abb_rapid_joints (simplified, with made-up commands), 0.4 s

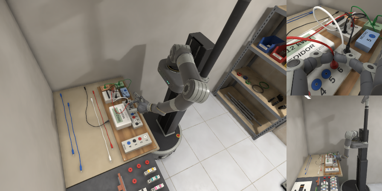R joints -67 75 -14 131 106 -54 137, 403 2 941, 62 -67 -42, -76 -65 -7, 0, tips 0 -15 158, 30 114 166, 0 9 161, -30 111 168. Torso joints 969. Base. Camera 702 679 1952, -34 -55 -76, -91 40 11
MoveAbsJ [-67.3,75.3,-14.1,131.4,106.4,-54.4,136.7], v10, fine, tool0;
g_MoveTo 0.1;
Set_thumb [0.0,-14.5,158.5];
Set_index [30.3,113.9,166.1];
Set_middle [0.0,8.9,160.8];
Set_ring [-30.3,110.9,168.2];
Set_torso [968.9];
Set_base [0.0,0.0,0.0];

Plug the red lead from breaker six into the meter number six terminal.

MoveAbsJ [-66.2,77.5,-13.2,129.3,106.2,-54.8,137.0], v40, fine, tool0;
g_MoveTo 0.0;
Set_thumb [0.0,-6.6,153.9];
Set_index [30.3,107.1,169.9];
Set_middle [0.0,-3.3,153.2];
Set_ring [-30.3,109.9,168.5];
Set_torso [967.5];
Set_base [0.1,0.0,0.0];
